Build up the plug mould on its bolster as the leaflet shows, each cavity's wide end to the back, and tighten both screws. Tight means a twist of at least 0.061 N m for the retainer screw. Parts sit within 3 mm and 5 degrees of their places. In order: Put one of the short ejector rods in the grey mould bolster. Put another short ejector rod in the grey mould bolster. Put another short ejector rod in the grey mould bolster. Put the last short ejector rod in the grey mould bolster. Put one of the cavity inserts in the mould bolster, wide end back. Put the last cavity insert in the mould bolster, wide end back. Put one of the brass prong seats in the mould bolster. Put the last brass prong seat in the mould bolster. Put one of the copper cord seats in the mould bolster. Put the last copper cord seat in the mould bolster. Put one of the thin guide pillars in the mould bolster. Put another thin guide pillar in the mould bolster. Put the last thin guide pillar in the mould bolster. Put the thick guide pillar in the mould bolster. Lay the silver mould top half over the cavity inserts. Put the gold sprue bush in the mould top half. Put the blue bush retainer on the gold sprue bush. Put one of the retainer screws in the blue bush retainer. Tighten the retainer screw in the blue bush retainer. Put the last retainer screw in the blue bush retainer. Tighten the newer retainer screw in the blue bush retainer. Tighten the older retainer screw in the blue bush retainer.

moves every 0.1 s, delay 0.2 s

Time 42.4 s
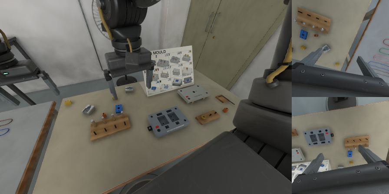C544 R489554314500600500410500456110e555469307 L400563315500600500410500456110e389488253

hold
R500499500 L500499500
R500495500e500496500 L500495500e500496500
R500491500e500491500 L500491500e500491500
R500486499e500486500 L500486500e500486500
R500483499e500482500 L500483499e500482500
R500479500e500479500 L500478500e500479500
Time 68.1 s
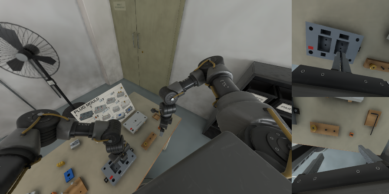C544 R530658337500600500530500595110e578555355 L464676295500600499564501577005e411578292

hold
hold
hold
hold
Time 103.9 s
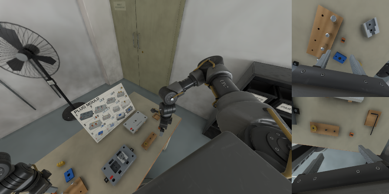C544 R530658337500600500530500595110e578555355 L371669260499600497406500534060e345564220

L445503478502466500500e498496464
L457513483501474500500
L471523489501483501500
L486525495501492501500
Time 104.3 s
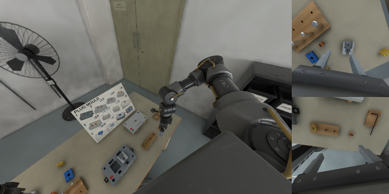C544 R530657337500600500530500595110e578555355 L348671251501600500401501486060e344562205

L496520498
L500511500500500500500
hold
hold
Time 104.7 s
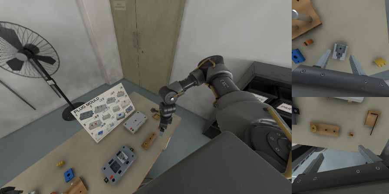C544 R530657337500600500530500595110e578555355 L344680250500600500402500479060e345566206

hold
hold
L500507502
L501514503500499500500
L501516502
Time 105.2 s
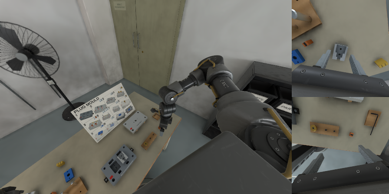C544 R530657337500600500530500595110e578555355 L344680250500600500402500479060e345567207

L501513501500499501460
L500507501500500501460
L500502500500500500460
L500500500500500500460
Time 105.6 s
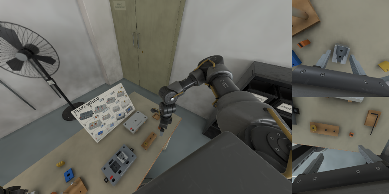C544 R530657337500600500530500595110e578555355 L344686250500600500403500477057e345570210

L501500500500500500490
L501500500500500500490
L501500500500500500490
hold
hold
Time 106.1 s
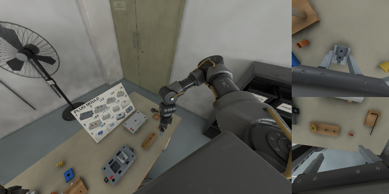C544 R530657337500600500530500595110e578555355 L344686251500600500403500478045e345570210

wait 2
L500490500
L501479500
L503462502501502500500
L509450503500506500500e497475485
L521453506500514500500e498477494
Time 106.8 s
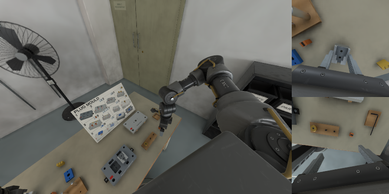C544 R530657337500600500530500595110e578555355 L345678251500600500402500479045e345566206

L534466511500522500500e499485506
L549482517500532500500e500494521
L559493521500539500500e501500534
L564498522500542500500e504504546
